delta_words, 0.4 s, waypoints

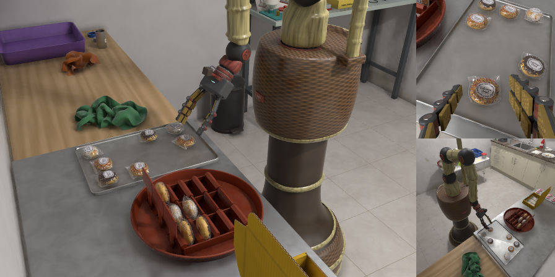R -60 703 1216, -55 73 -40, -71 -15 69, 73. Base. Camera 778, -1 53 85, 100 1 0

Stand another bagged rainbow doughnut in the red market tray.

R left 11 down 38 near 9 tipaway 0 close 4
